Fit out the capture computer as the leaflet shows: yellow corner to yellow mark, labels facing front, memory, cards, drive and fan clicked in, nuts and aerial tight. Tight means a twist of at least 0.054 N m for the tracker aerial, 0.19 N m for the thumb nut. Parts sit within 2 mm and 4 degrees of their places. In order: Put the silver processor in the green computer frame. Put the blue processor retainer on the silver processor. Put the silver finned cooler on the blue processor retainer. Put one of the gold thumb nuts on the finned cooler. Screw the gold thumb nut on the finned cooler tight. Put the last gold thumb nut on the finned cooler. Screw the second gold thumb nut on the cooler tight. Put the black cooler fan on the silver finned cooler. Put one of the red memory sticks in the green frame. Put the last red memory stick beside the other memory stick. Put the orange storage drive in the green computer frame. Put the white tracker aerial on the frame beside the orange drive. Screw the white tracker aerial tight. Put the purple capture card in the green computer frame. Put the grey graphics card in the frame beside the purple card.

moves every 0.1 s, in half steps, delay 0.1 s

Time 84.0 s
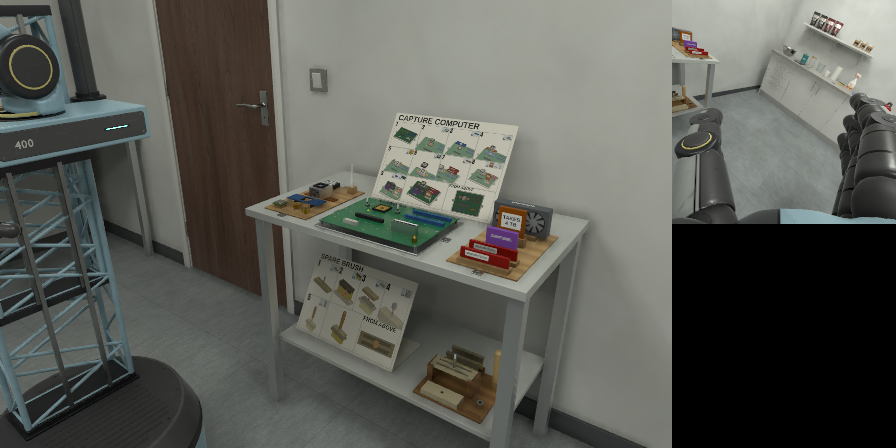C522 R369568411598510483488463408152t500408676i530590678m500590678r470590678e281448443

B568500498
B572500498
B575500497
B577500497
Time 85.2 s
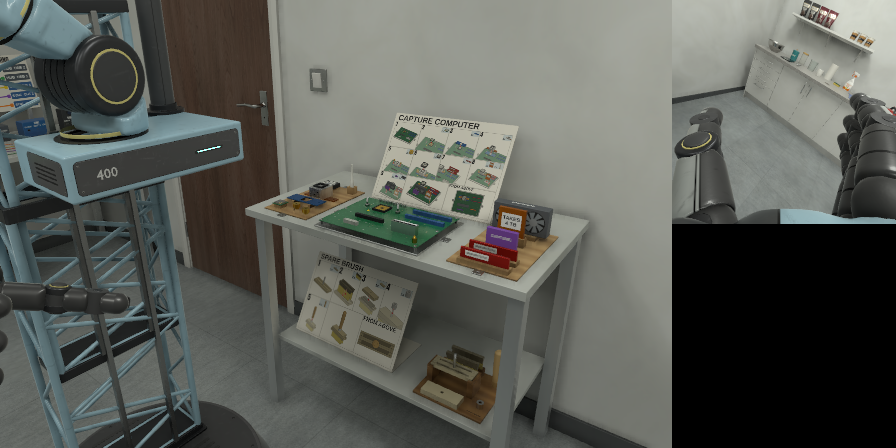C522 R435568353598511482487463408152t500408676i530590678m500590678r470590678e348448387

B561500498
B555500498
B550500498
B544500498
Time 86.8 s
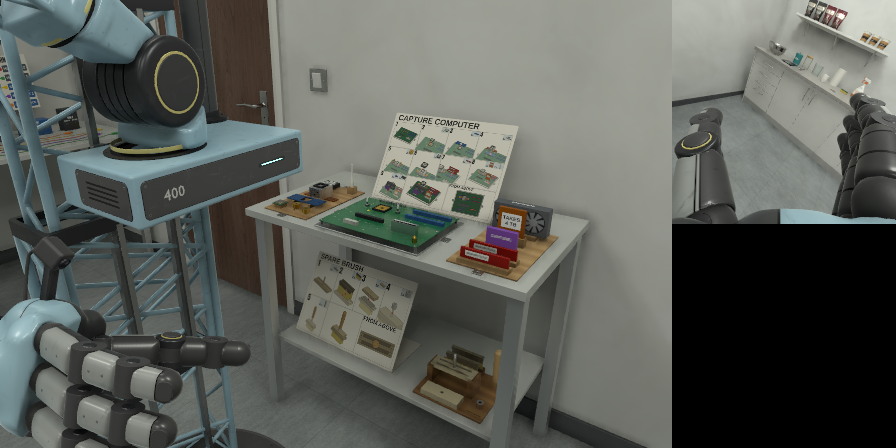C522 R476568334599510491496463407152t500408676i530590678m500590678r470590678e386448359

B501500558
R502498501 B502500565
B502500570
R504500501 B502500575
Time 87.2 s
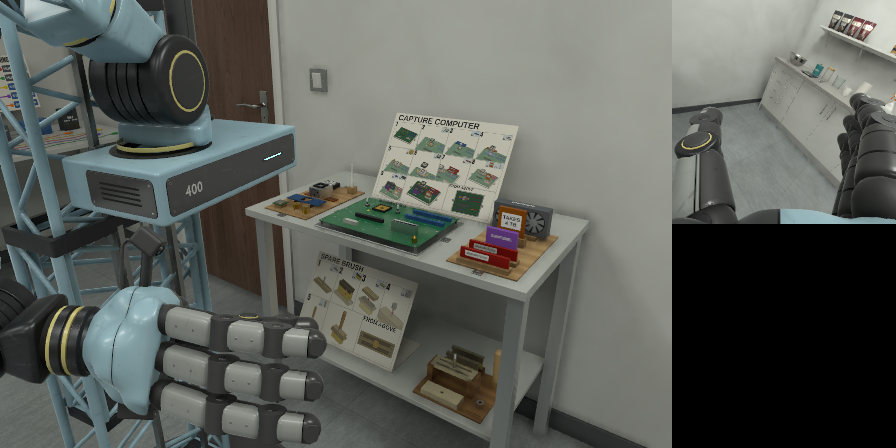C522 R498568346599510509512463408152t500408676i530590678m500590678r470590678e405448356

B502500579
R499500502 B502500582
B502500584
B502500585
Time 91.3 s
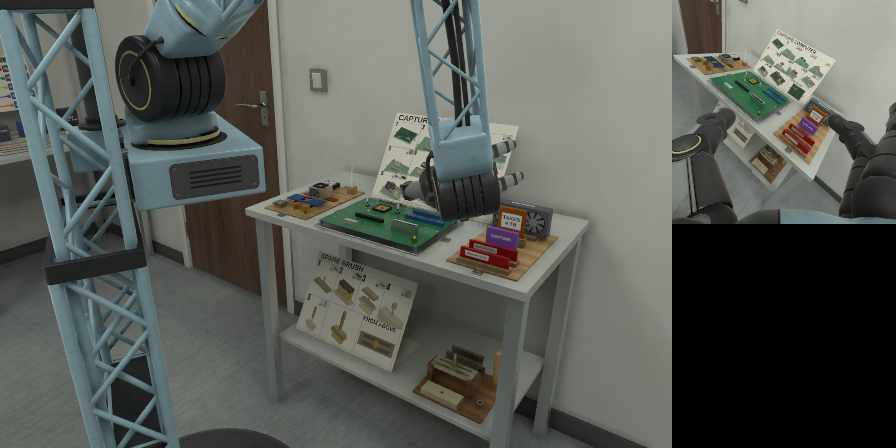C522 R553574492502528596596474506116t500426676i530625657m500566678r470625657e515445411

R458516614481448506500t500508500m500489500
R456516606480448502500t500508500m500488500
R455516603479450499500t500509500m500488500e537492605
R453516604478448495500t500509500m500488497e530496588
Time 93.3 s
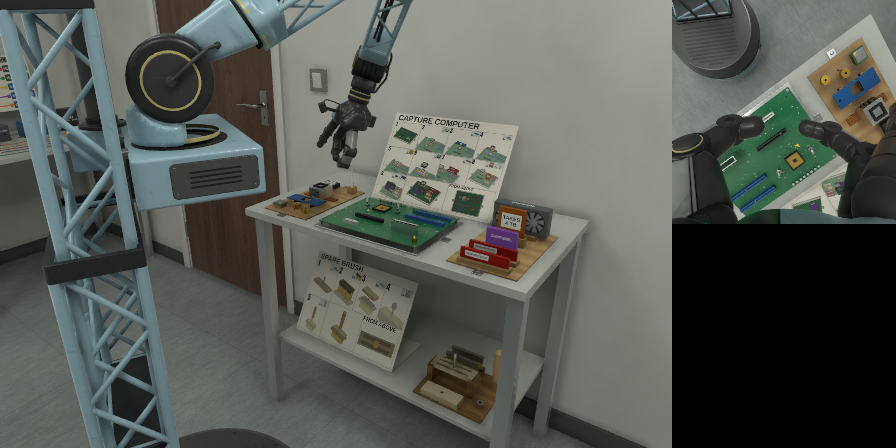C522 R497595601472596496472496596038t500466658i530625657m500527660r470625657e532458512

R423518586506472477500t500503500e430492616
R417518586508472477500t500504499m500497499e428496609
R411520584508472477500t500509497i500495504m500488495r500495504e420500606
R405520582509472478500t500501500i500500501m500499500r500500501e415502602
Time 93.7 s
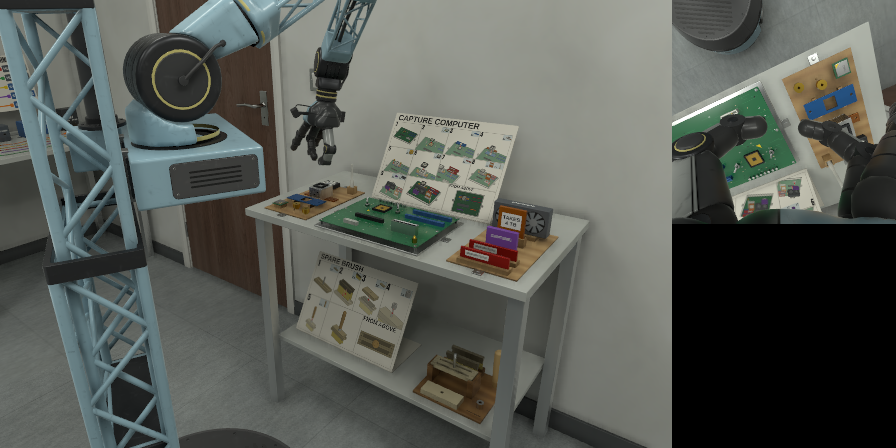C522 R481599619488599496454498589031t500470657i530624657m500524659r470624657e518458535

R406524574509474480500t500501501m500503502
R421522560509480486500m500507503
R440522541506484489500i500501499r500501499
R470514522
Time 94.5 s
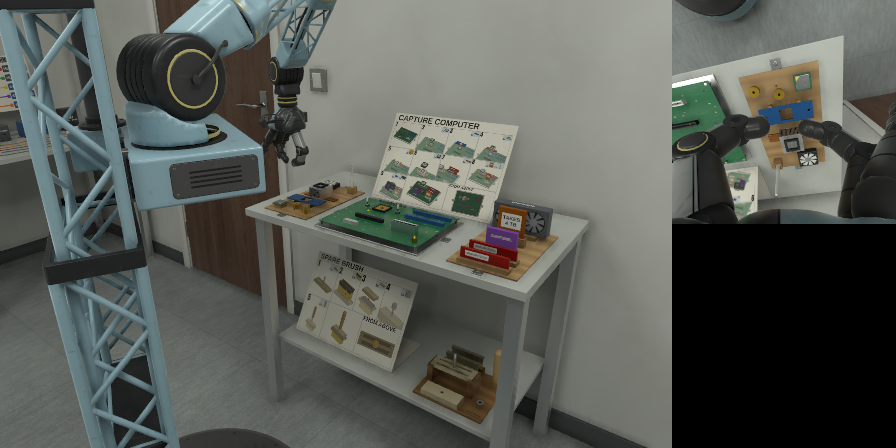C522 R464604633500600500440500580033t500471658i530624657m500527660r470624657e502460553

hold
R503498499
hold
R503498499
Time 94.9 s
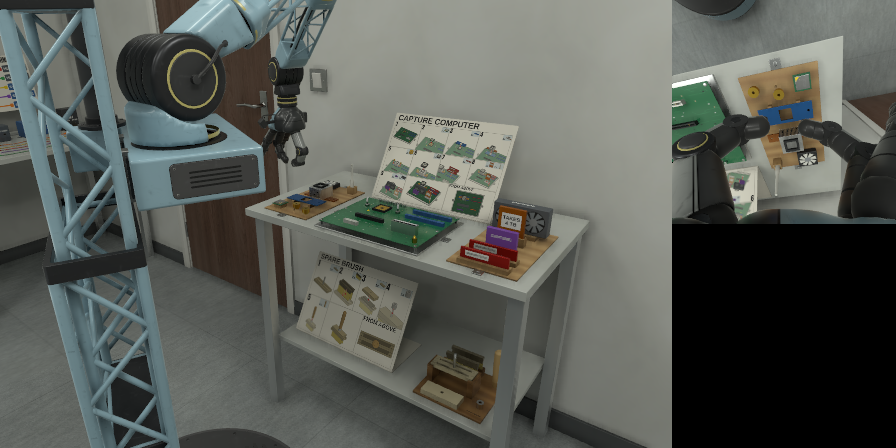C522 R464604633500600500440500580033t500471658i530624657m500527660r470624657e502460553

hold
R503498499
hold
hold
hold
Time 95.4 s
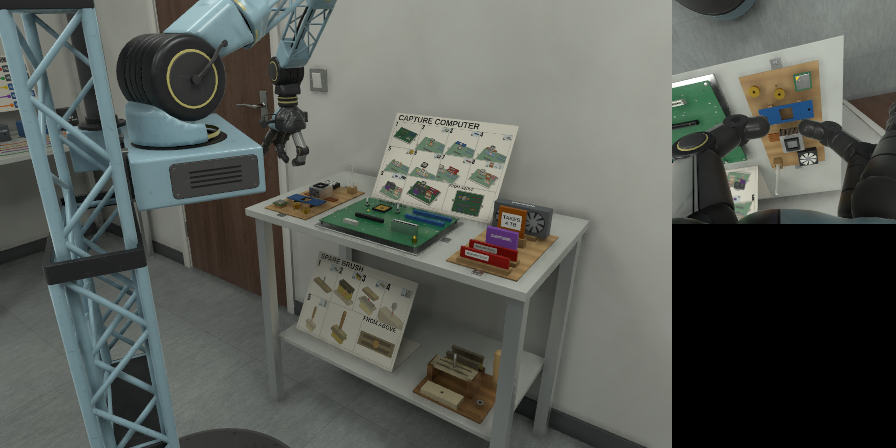C522 R464604633500600500440500580033t500471658i530624657m500527660r470624657e502460552

R481526506500490500500
R463554515500478500500
R451586520500470500500e484570554
R453598520501470498500e484578556
R464590513501476498500e484570547
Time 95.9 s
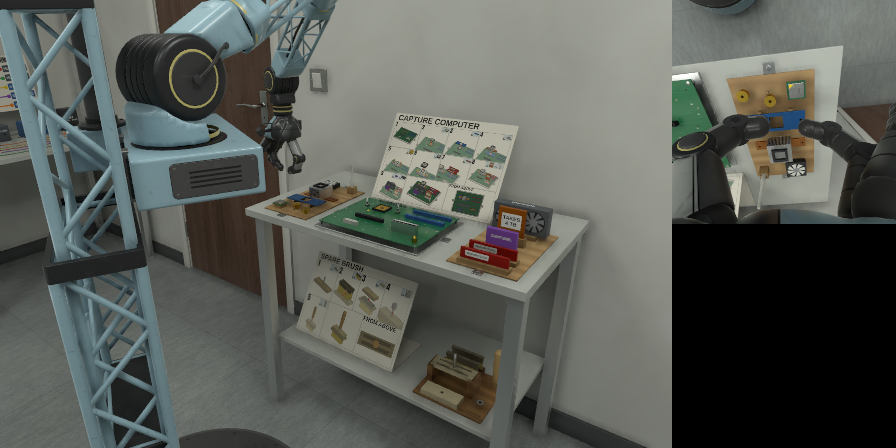C522 R457616636500600500428500570033t500471658i530625657m500527660r470625657e500472562

R476568509502484501500
R487538506502492501500
hold
hold
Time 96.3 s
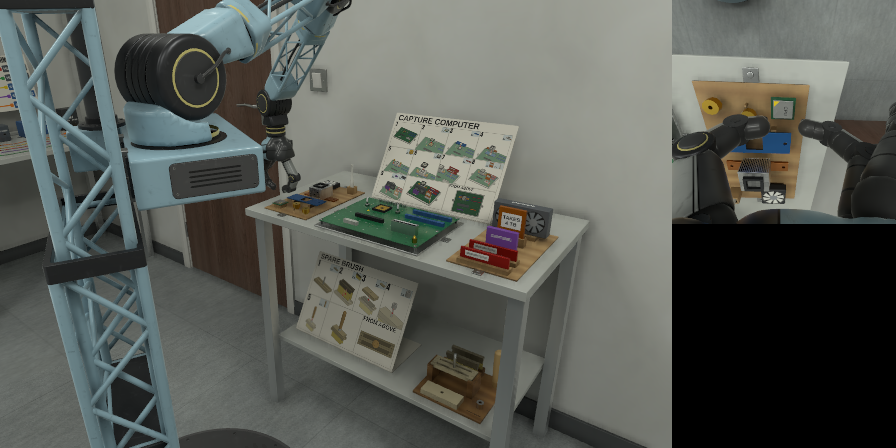C522 R453628638500600500422500562033t500471658i530625657m500527660r470625657e498479566

hold
R501516496
R501534496
R499544497
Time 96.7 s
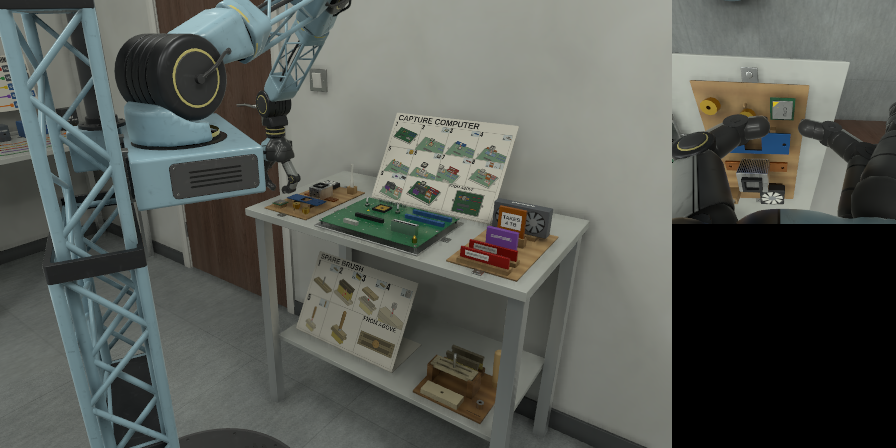C522 R453630638500600500422500562033t500471658i530625657m500527660r470625657e497481567

R500540500
R501524498
hold
hold
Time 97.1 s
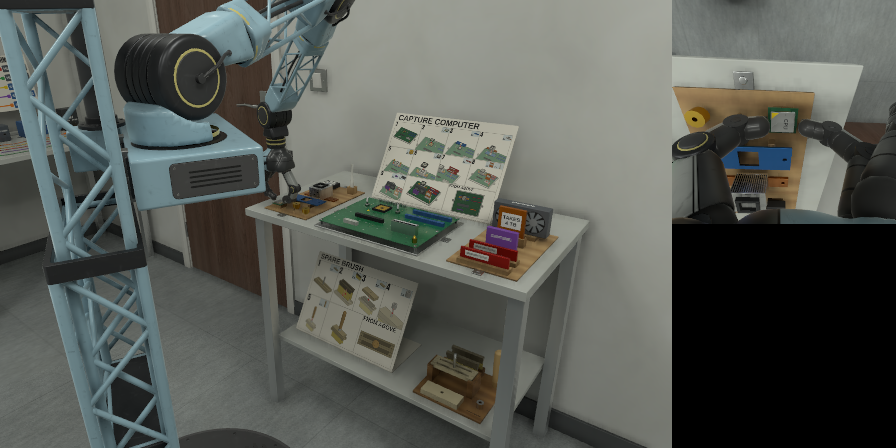C522 R453636638500600500422500562033t500471658i530625657m500527660r470625657e497484569

Rt500503500m500498500
R500500500t500506500m500495500
hold
Rm500495500
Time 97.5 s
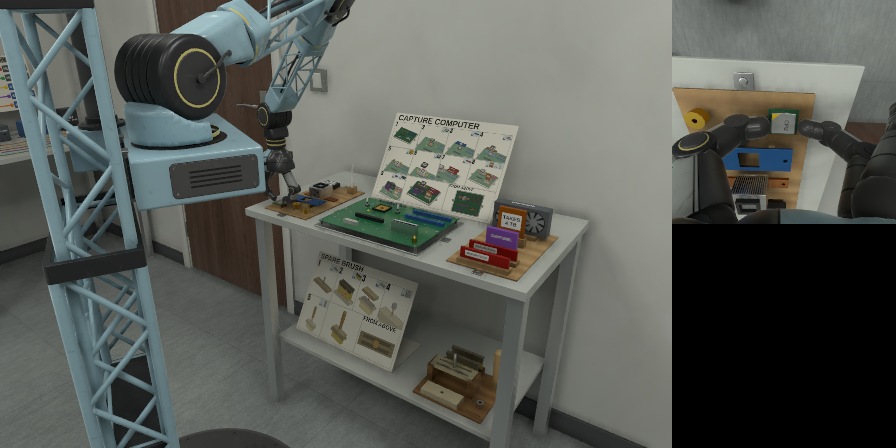C522 R453637637500600500422500562027t500474658i530625657m500525660r470625657e497484569

Rt500503500m500495500
Rm500495500
Rt500499499i500500501m500498499r500500501
Rt500501498i500496504m500495497r500496504
Rt500503497i500493506m500493496r500493506
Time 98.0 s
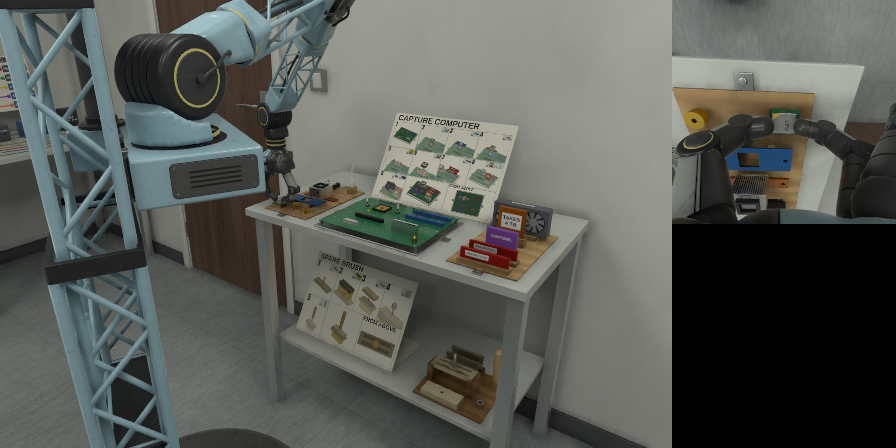C522 R453637637500600500422500562022t500476658i530625657m500521660r470625657e497484569

Ri500491508r500491508
Rt500506498i500490508m500492497r500490508
Ri500493505r500493505
Ri500494504r500494504
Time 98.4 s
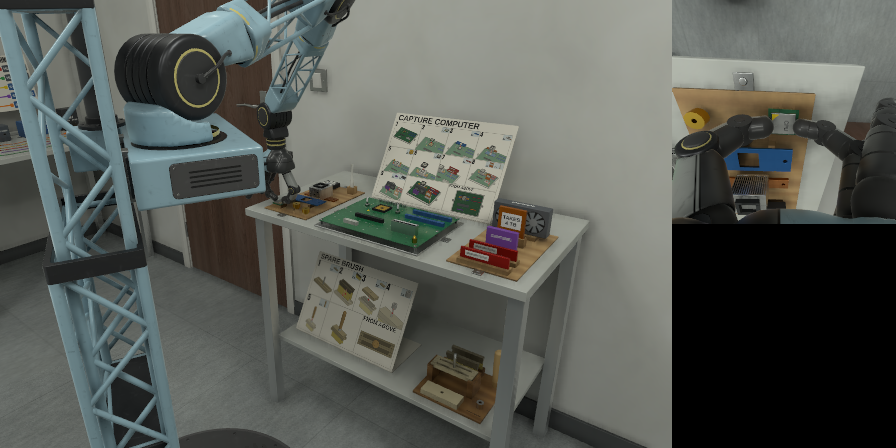C522 R453637638500600500422500562022t500476658i530613667m500521660r470613667e497484569

Rt500505497i500496503r500496503
Ri500495503r500495503
hold
R504484499500502500500i500498501m500491496r500498501
R511458497500506500500i500497502r500497502
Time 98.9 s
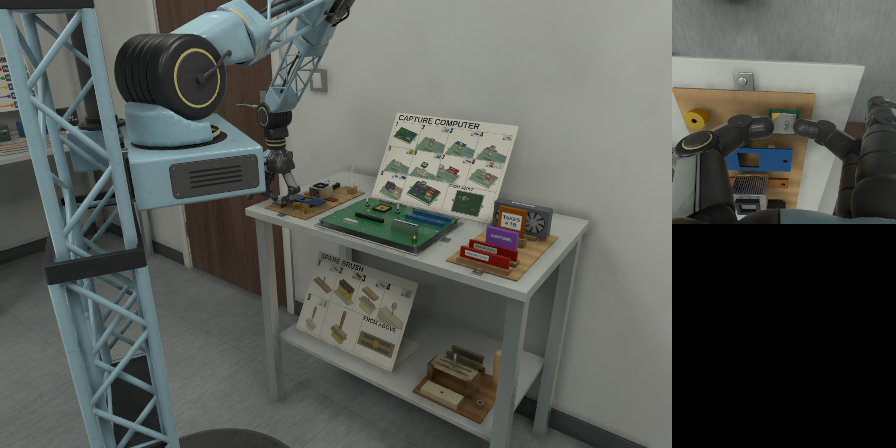C522 R453637637500600500422500562022t500476658i530606671m500521661r470606671e497484569

R537436491502520501500i500496502r500496502e522450465
R569430483500538500500e535442451
R597436475500552500500i500498501r500498501e543440441
R610444473500560500500i500498501r500498501
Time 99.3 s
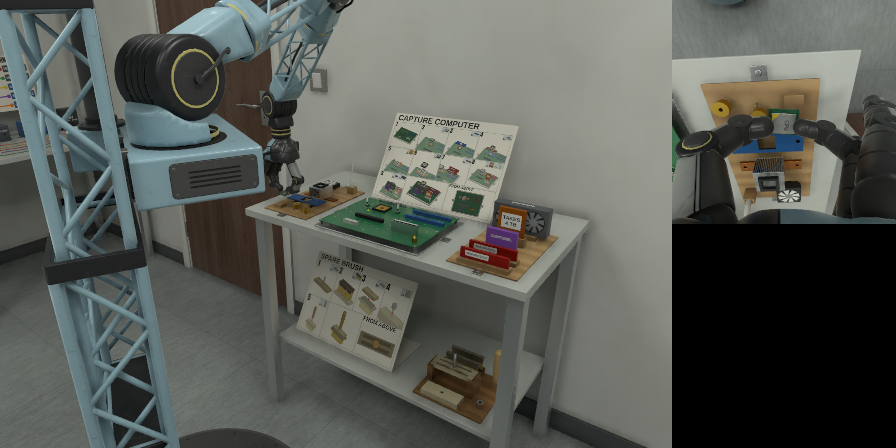C522 R462625635501600501434500575022t500476658i530602673m500521661r470602673e502472560

R615452471498564499500i500497501r500497501
R618460470497566501500
R620468470499566502500
R621476471500566500500i500496501r500496501e536476449
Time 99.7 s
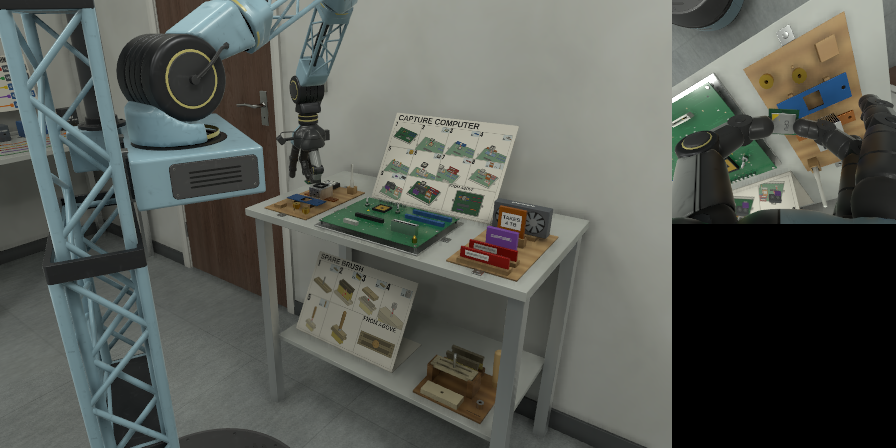C522 R485615629500600501473500596022t500476658i530599675m500521661r470599675e509463548

R623482472498568499500
R624492470498568499500
R624506470500566500500
R621520471500566500500
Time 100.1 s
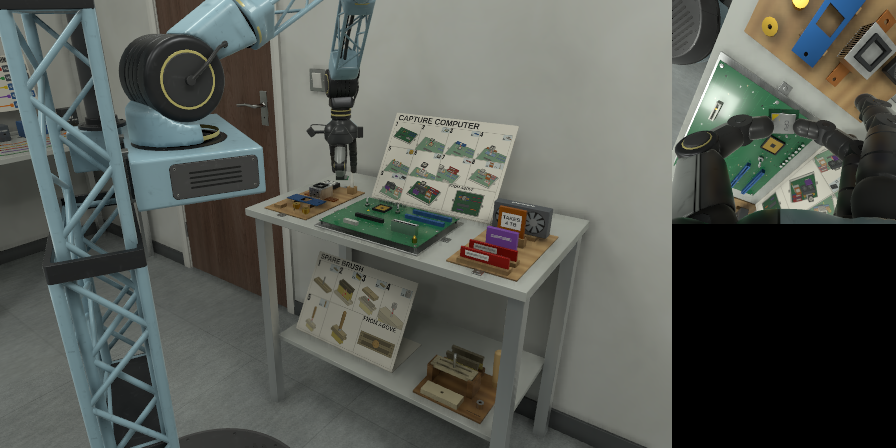C522 R510613623501600500520500598022t500476658i530595676m500521661r470595676e515461540

R610540473500560500500e534530486
R596564477501552498500e532546498
R565578484501536498500
R537578491501520498500
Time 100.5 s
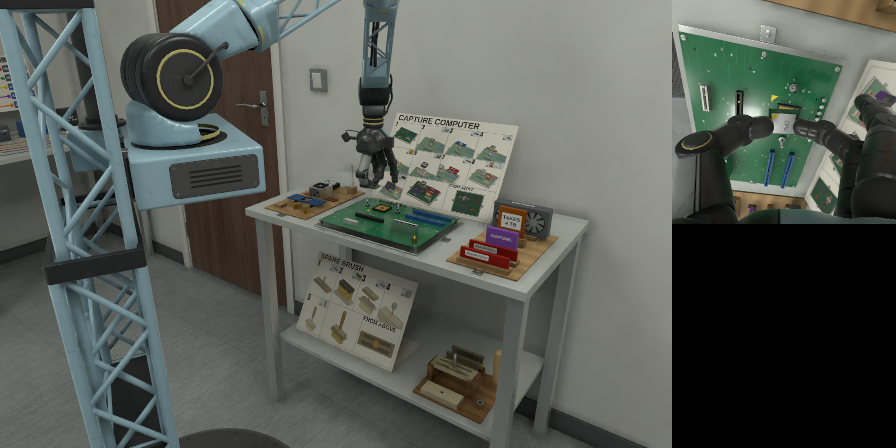C522 R531622618500600500557500582022t500476658i530595676m500521661r470595676e522469539

R513556498501508498500
R505528497
R501506498
hold
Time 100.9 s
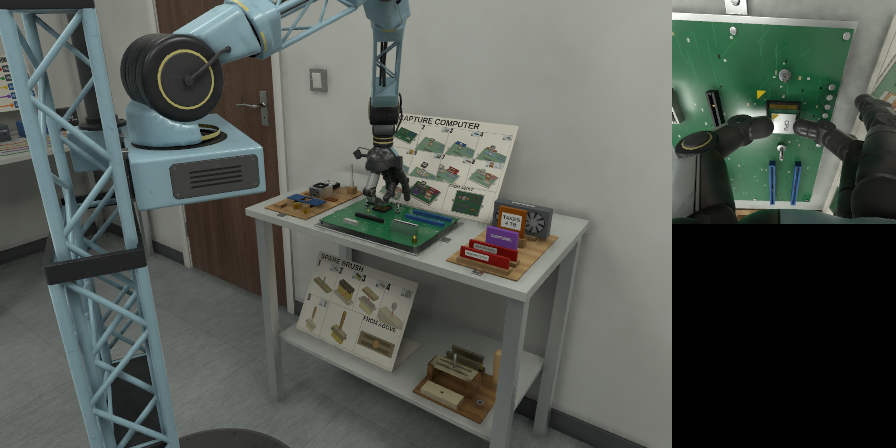C522 R535632617501600500562500578022t500476658i530595676m500521661r470595676e523474541

hold
R497500501
hold
hold
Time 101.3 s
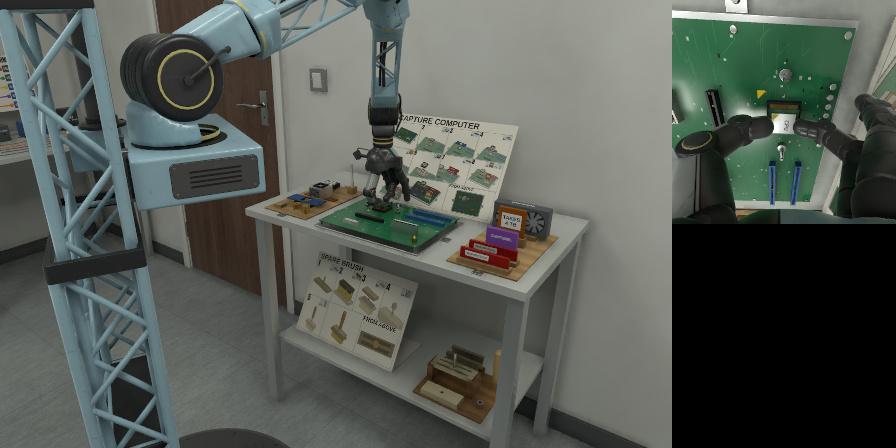C522 R534632617501600500562499579022t500476658i530595676m500521661r470595676e522474542

hold
hold
R500500500
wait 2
R499510502
R499518502
R498518499
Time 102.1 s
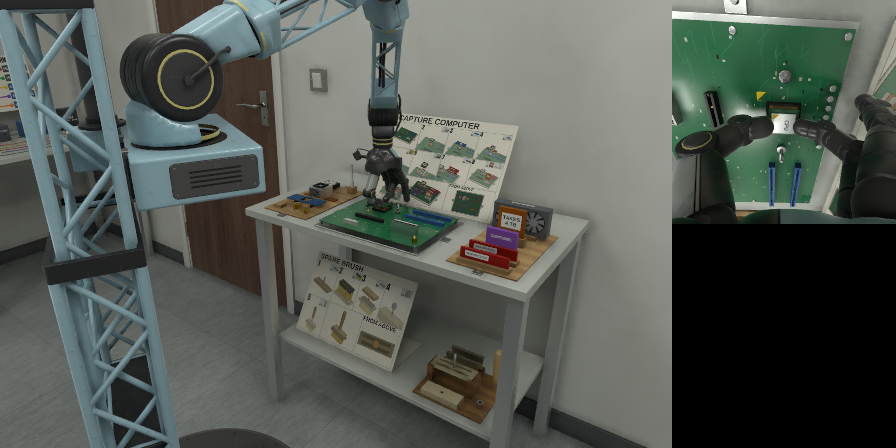C522 R534634617501600500562499579022t500476658i530595676m500521661r470595676e523476543

hold
hold
R500500500
hold
Rt500503499m500496498
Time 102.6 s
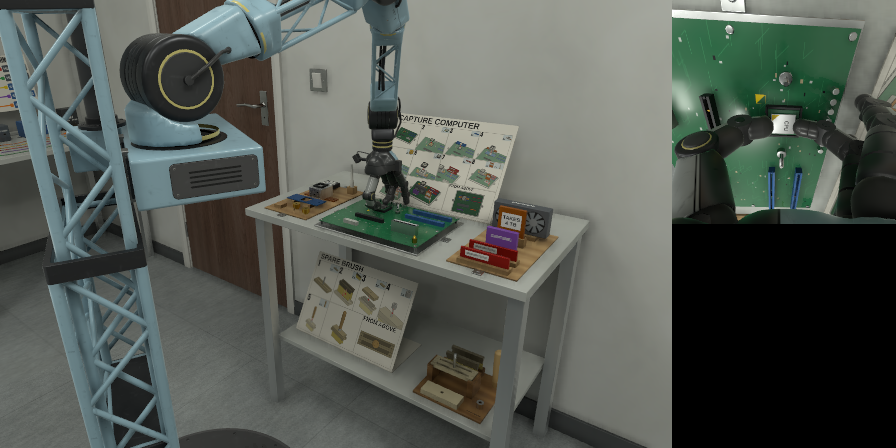C522 R534634617501600500562499579022t500475658i530595676m500521660r470595676e522476543

Rt500501500m500499500
Rt500499500m500501500
hold
Rt500498500m500502500
Rt500497500i500510495m500504500r500510495
Rt500498500i500519489r500519489
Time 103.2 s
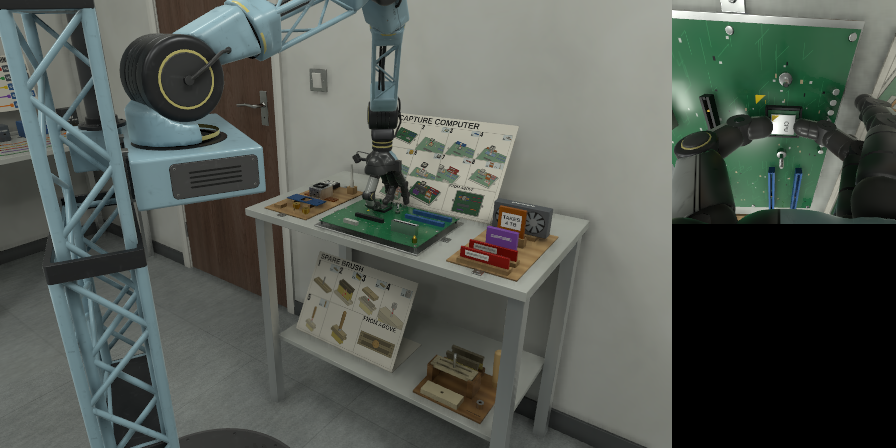C522 R534634617501600500562499579024t500475658i530595676m500522660r470595676e522476543

Ri500518490r500518490
Ri500515491r500515491
R503500499i500510493r500510493
Ri500510492r500510492
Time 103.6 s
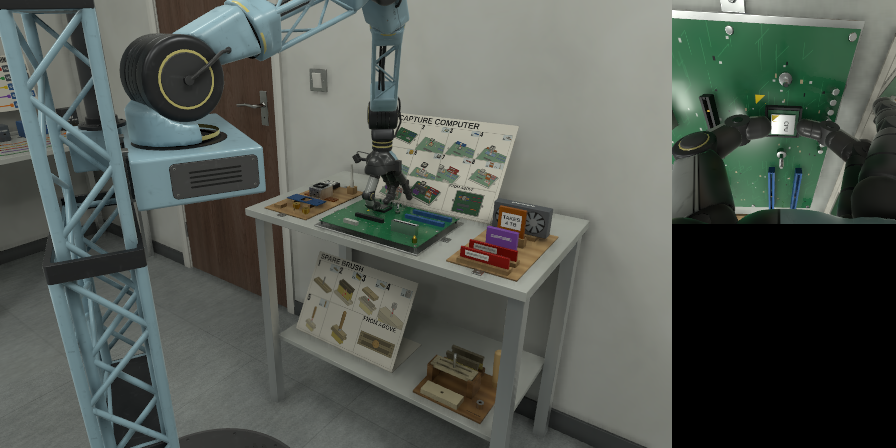C522 R534634617501600500562499579029t500473658i530616664m500525660r470616664e523476543

R501500498
R498500499i500505496r500505496
Ri500503498r500503498
Ri500501500
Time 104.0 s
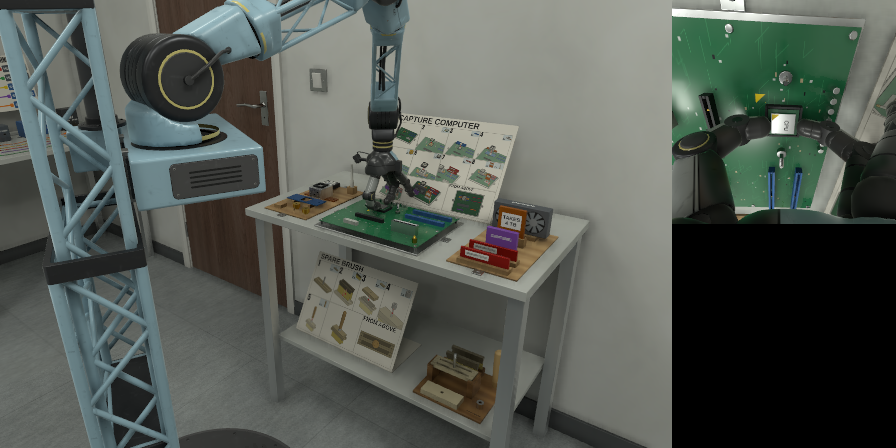C522 R534634617501600500562499579029t500473658i530623658m500525660r470624657e523476543

Ri500501499
Ri500501499
R500500500499500502500i500501499
hold
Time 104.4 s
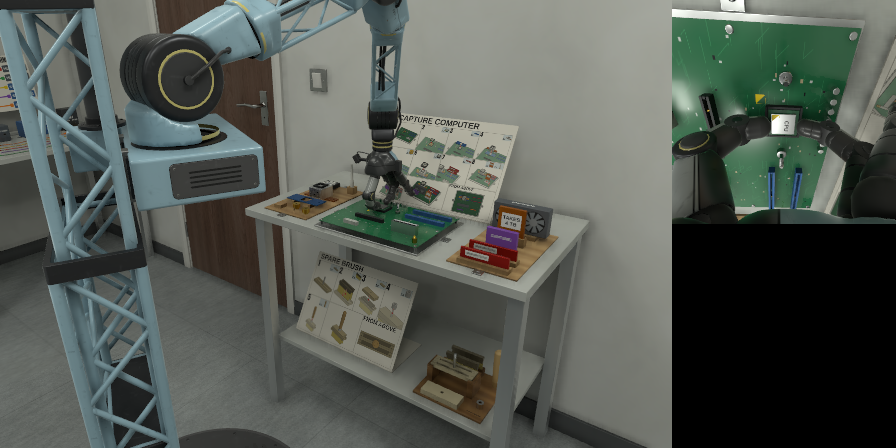C522 R534634617501600500562499579029t500473658i530625657m500525660r470625657e523476543

hold
hold
R497468501t500499500m500502500
R492436504500496500500t500495500m500505500
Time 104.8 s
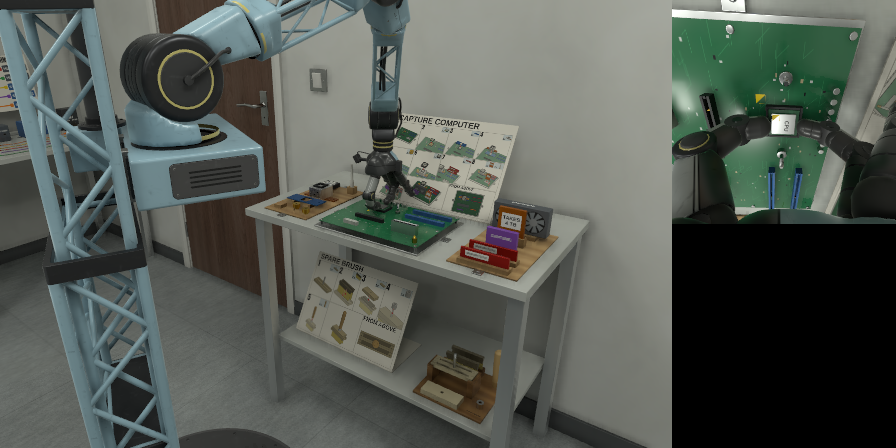C522 R534633617500600500562500579029t500473658i530625657m500525660r470625657e523476542

R475406513500480500500t500492500m500508500e487438475
R449404519500464500500t500489503m500510503e484444478
R426422532500444500500t500488509m500512509
R407446539500432500500t500489513m500512513
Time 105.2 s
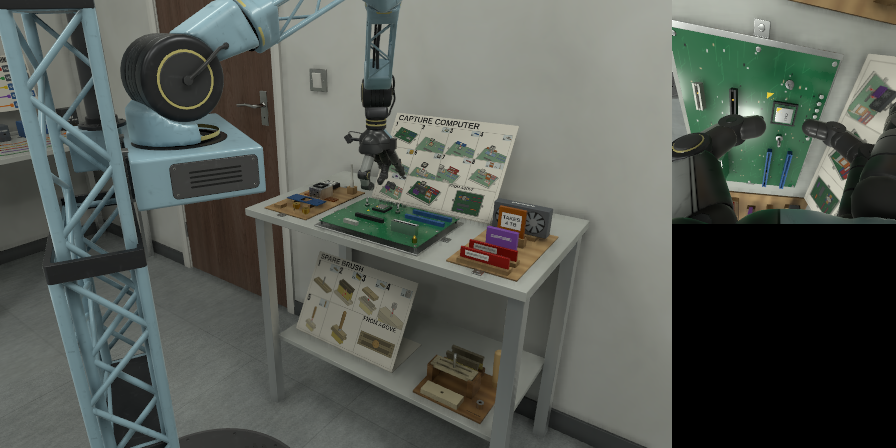C522 R527617620501600501548499588046t500465659i530625657m500534662r470625657e520466538

R397474544499424502500t500487515m500510514
R399492544499422502500t500488510m500511509
R399508542500422500500t500488506m500510505e488530536
R399516544500424500500t500488502m500511502
